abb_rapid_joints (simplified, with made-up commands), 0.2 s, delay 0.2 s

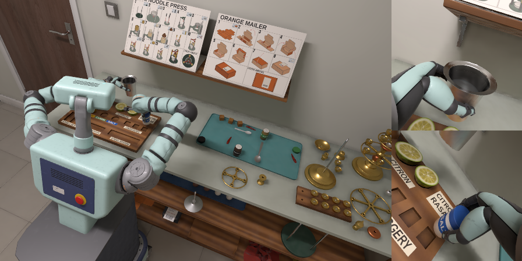R joints 127 44 -101 105 88 -72 109, 568 4 93, 0 0 -100, 99 17 0, 32, tips 13 15 104, 18 60 105, 4 59 105. L joints 75 72 -44 114 56 -59 141, 656 156 196, 44 -76 -48, -86 -50 0, 58, tips 12 -5 105, 17 -76 107, 3 -74 106. Torso joints 120. Base. Camera -350 -539 1056, 69 19 -70, 35 -93 9
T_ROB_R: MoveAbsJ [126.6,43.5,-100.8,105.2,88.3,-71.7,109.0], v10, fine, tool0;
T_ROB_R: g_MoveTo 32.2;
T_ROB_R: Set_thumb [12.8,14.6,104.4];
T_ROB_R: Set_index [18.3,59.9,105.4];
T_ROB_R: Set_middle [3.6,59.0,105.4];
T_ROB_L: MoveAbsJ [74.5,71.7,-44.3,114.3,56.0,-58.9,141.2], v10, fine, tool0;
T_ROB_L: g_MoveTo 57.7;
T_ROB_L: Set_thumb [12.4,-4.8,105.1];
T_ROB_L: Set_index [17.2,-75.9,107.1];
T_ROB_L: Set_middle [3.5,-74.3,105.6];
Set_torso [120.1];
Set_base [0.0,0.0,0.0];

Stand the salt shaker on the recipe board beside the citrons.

T_ROB_R: MoveAbsJ [126.5,43.9,-100.8,105.5,88.1,-71.6,109.0], v300, fine, tool0;
T_ROB_R: g_MoveTo 17.2;
T_ROB_R: Set_thumb [13.7,31.0,101.4];
T_ROB_R: Set_index [17.6,49.4,103.1];
T_ROB_R: Set_middle [3.1,52.3,103.4];
T_ROB_L: MoveAbsJ [74.8,71.4,-44.4,114.4,56.1,-59.4,141.4], v300, fine, tool0;
T_ROB_L: g_MoveTo 42.6;
T_ROB_L: Set_thumb [14.3,-32.6,101.7];
T_ROB_L: Set_index [16.9,-65.3,107.6];
T_ROB_L: Set_middle [3.4,-59.4,103.1];
Set_base [-12.9,106.1,0.2];
